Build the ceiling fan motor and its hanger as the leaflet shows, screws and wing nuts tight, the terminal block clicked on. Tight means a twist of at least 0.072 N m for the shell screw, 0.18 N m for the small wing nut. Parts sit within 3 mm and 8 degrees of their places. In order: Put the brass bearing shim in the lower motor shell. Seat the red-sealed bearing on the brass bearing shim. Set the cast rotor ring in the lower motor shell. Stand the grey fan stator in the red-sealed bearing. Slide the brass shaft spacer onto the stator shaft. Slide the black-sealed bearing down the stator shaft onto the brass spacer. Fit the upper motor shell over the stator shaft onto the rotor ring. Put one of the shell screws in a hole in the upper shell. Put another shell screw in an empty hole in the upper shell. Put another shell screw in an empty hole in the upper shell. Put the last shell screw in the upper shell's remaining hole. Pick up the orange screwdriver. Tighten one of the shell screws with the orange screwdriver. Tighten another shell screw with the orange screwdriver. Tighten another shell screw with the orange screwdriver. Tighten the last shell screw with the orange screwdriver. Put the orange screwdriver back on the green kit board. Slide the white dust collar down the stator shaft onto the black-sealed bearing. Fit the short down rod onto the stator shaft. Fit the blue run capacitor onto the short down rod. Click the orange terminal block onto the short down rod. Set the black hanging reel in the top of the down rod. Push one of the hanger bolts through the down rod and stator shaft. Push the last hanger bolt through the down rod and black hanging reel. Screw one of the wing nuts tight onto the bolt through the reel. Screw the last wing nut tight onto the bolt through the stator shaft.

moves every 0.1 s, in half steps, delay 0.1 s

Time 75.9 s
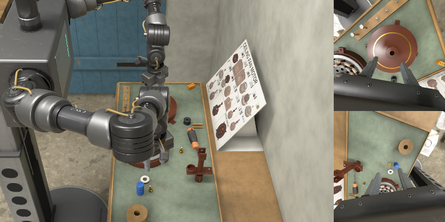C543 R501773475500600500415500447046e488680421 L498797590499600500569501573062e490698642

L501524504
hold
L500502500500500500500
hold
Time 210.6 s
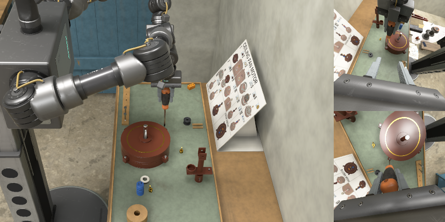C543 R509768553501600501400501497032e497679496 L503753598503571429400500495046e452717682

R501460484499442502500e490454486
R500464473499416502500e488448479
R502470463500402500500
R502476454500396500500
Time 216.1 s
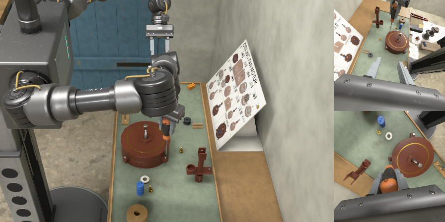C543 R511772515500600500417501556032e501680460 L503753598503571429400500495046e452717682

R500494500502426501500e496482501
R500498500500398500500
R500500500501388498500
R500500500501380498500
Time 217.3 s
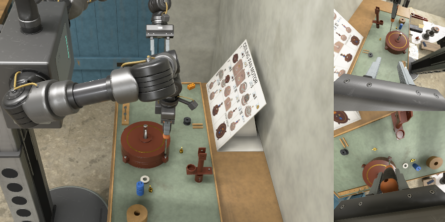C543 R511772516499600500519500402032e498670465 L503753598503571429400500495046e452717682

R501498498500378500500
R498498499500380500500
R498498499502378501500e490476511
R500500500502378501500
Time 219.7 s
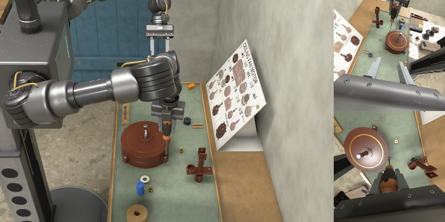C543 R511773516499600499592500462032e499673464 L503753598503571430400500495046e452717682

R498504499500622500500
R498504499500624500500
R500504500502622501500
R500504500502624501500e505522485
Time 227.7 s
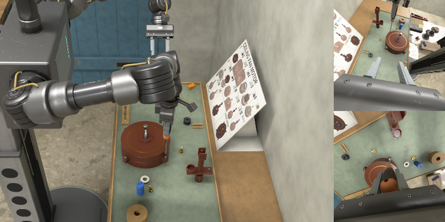C543 R511772516499600500508500400032e499671463 L503753598503571430400500495046e452717682

R500498500500378500500e493478517
R501500498500378500500
R500500500500378500500
R500498500500378500500e491476516
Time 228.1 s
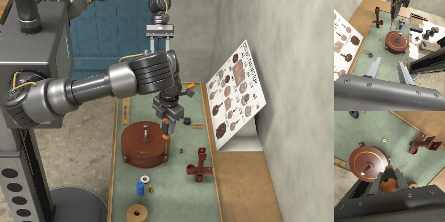C543 R511772516499600499583500444032e497667467 L503753598503571429400500495046e452717682

R501498498500378500500
R498500499500380500500e497494503
R498500499500380500500
R501500498500380500500e498498499
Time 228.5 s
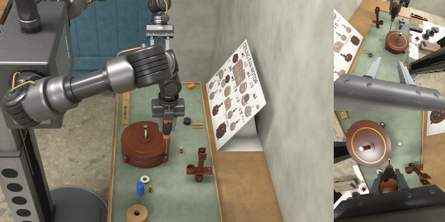C543 R511772516500600499596500530032e496665469 L503753598503571429400500495046e452717682

R501498498500390500500
R498500499499408502500e504508493
R500498500499444502500
R500500500500480500500
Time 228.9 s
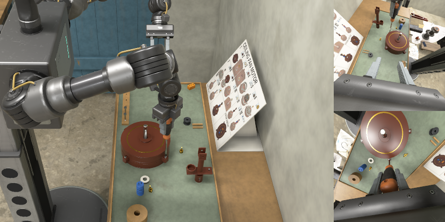C543 R511772516500600499558501581032e496665468 L503753598503571429400500495046e452717682

R500500500
hold
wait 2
R500506500
R500512500500506500500
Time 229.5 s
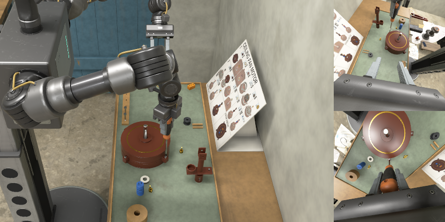C543 R511772516501600499557500582032e496666468 L503753598503571429400500495046e452717682

R500510500500536500500
R500504500501574498500
R500502500501600498500
R501502498500616500500
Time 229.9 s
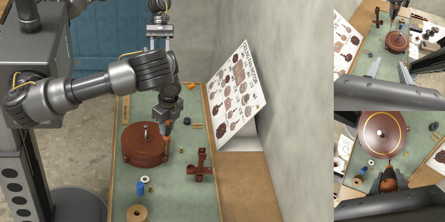C543 R511773516501600499582500557032e498669467 L503753598503571429400500495046e452717682

R501502498502622501500
R501502498502624501500
R500502500500624500500
R500502500500624500500e505518491
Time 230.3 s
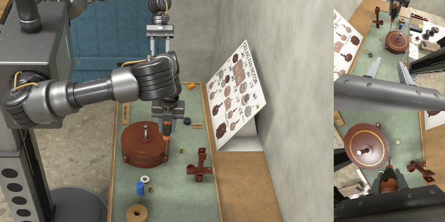C543 R511773516499600499596500473032e499674464 L503753598503571430400500495046e452717682

R498502499500624500500
R498502499500622500500
R498502499500622500500
R500502500502622501500
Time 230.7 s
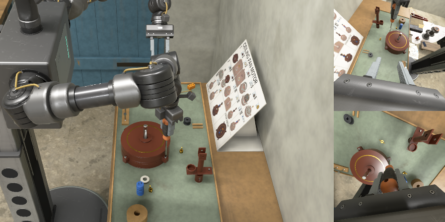C543 R511773516500600499538500408032e500678462 L503753598503571429400500495046e452717682

R500504500502622501500e505522491
R500504500502622501500
R499504502502622501500e499498496
R499504502502624501500
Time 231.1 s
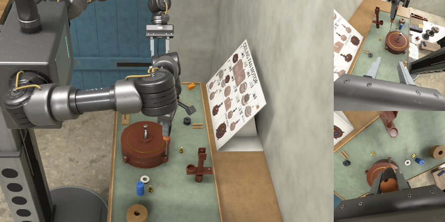C543 R511773515500600500452500412032e501680460 L503753598503571430400500495046e452717682

R499504502502624501500
R499504502502622501500e501506498
R500504500502622501500e498494499
R499504502502620501500
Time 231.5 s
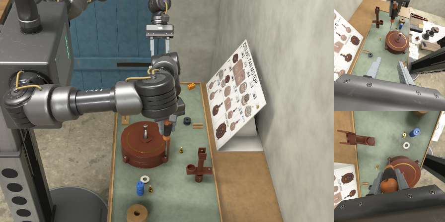C543 R511773515500600500401500483032e501680460 L503753598503571430400500495046e452717682

R499504502502608501500
R499502502502592501500
R500496500502556501500
R500490500503514499500
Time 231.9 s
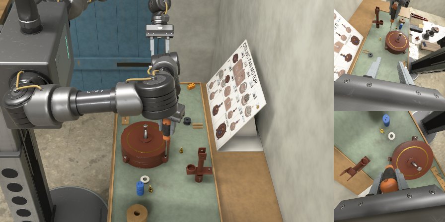C543 R511773516501600500416501554032e502683459 L503753598503571430400500495046e452717682

R499490502503466499500
R498494499500426500500
R500498500500398500500
R502498501500386500500
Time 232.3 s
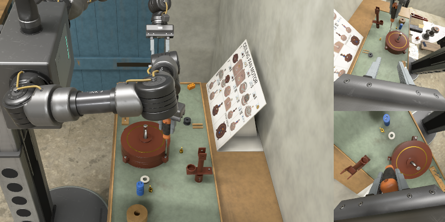C543 R511772516501600501403500523032e501682459 L503753598503571429400500495046e452717682

R500500500500380500500e496480507
R498500499500378500500
R498498499500378500500
R500498500500380500500e494478511
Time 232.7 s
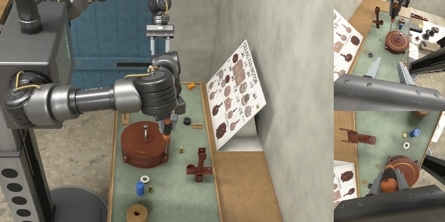C543 R511772516499600501420500440032e500678460 L503753598503571429400500495046e452717682

R500498500500380500500
R500500500500378500500
R500500500501378498500
R498500499500378500500e494476513
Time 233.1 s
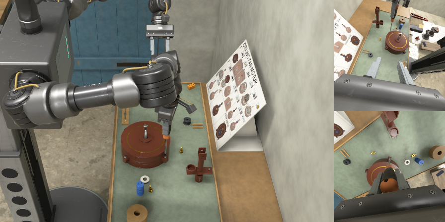C543 R511772516499600500497500400032e499674463 L503753598503571429400500495046e452717682

R498498499502380501500
R500498500500380500500
R500500500500380500500e491476514
R500498500500378500500
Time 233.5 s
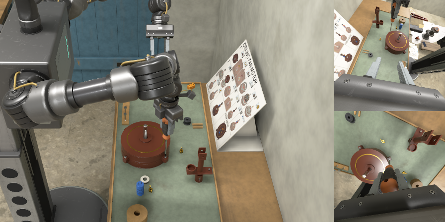C543 R511772516499600499576500435032e498669466 L503753598503571430400500495046e452717682

R500498500500376500500
R500498500500378500500
R499500497500380500500
R501500498500380500500e497492503
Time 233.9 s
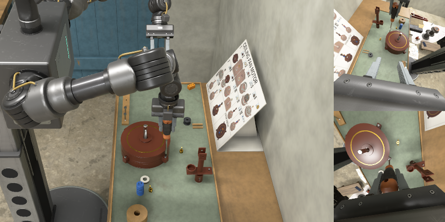C543 R511772516500600499598500519032e496665468 L503753598503571429400500495046e452717682

R500500500500390500500
R500498500499406502500
R500498500499444502500
R500498500500480500500
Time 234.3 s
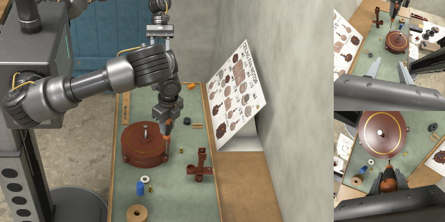C543 R511772516500600499560501580032e496664469 L503753598503571430400500495046e452717682

hold
hold
R499506497
R498512499500506500500
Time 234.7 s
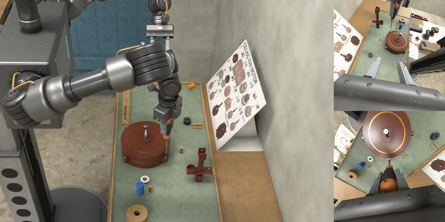C543 R511772516501600499557500582032e496664469 L503753598503571430400500495046e452717682

R500510500500538500500
R500504500500574500500
R500502500500600500500
R500502500500614500500
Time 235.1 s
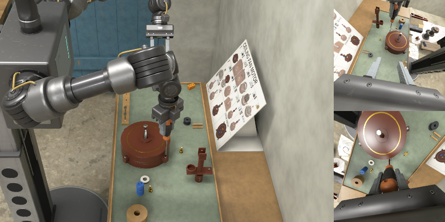C543 R511773516500600499582501557032e497667468 L503753598503571429400500495046e452717682

R500502500500622500500
R500502500501622498500
R500502500500622500500e507520485
R500502500500622500500
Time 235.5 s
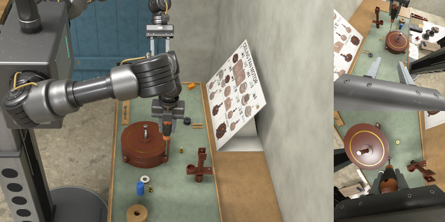C543 R511773516500600499596500473032e499672465 L503753598503571429400500495046e452717682

R498502499500624500500
R498502499500620500500e506520487
R498502499502620501500
R498502499500622500500
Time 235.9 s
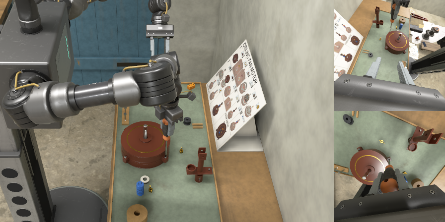C543 R511773516499600499539500408032e500676462 L503753598503571429400500495046e452717682

R500502500500624500500
R500502500502620501500e504520489
R500502500502620501500
R499502502502622501500
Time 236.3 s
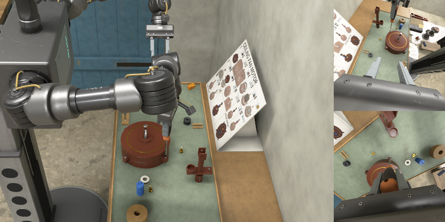C543 R511773515500600500452500412032e501681460 L503753598503571429400500495046e452717682

R499502502502622501500e500500500
R499502502502620501500
R499502502500622500500e501506496
R499502502500620500500e499496502
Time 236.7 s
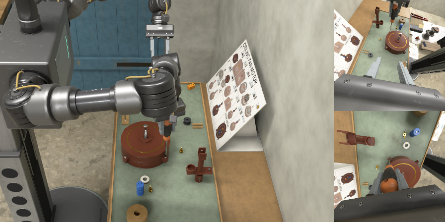C543 R511773515500600500401500483032e501682460 L503753598503571430400500495046e452717682

R499502502502610501500e498492499
R499502502502592501500
R499496502502556501500
R500490500502514501500
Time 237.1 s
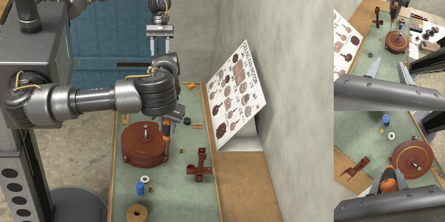C543 R511773516501600500416501554032e501681460 L503753598503571430400500495046e452717682

R499488502502464501500
R500492500503426499500e495482503
R498498499500400500500e496482507
R498500499500386500500
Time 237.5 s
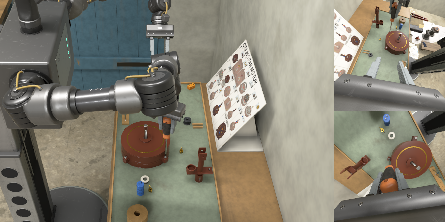C543 R511772516500600501403500523032e500678460 L503753598503571429400500495046e452717682

R502500501500380500500
R502500501501378498500
R500498500501380498500
R498498499500378500500
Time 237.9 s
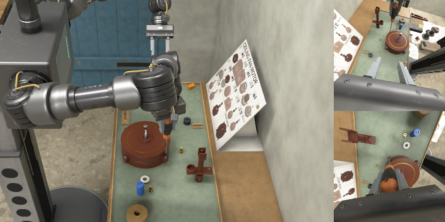C543 R511772516500600501420500440032e500676461 L503753598503571429400500495046e452717682

R498498499500378500500
R501500498500380500500e494478513
R500500500500380500500
R500498500500378500500
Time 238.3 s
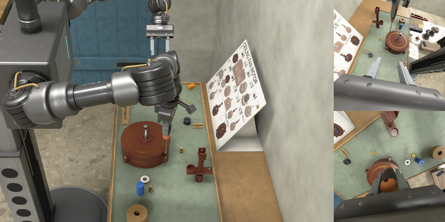C543 R511772516499600500496500400032e499672464 L503753598503571430400500495046e452717682

R498500499500378500500e493480515
R498498499500378500500
R498498499502378501500
R500498500502378501500e491478516
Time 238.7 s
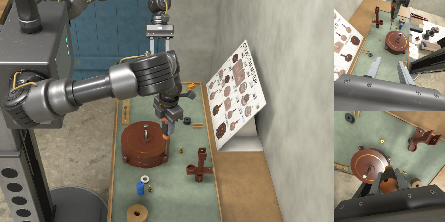C543 R511772516499600499576500435032e497668467 L503753598503571429400500495046e452717682

R501500498500378500500
R501500498500378500500e496492505
R500498500500378500500
R500500500500382500500e499498502
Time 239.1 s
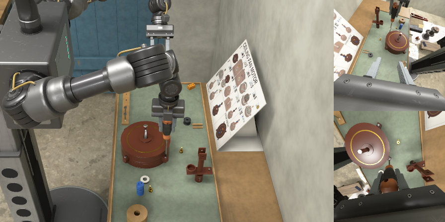C543 R511772516500600499598500519032e496665469 L503753598503571429400500495046e452717682

R498500499500390500500
R498500499500406500500
R500498500500444500500
R501498498500480500500
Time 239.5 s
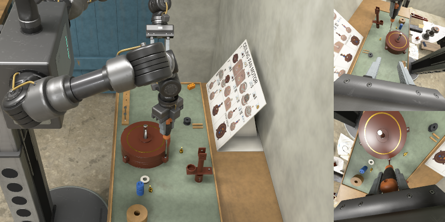C543 R511772516501600499560500580032e495663470 L503753598503571430400500495046e452717682

hold
hold
R500506500e506512496
R499512502500506500500e511524491
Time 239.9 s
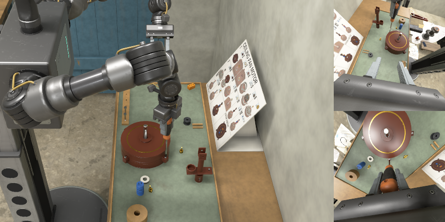C543 R511772515501600499557500582032e496664469 L503753598503571430400500495046e452717682

R500510500500532500500e513530485
R500504500500562500500
R500502500500584500500
R500502500500596500500
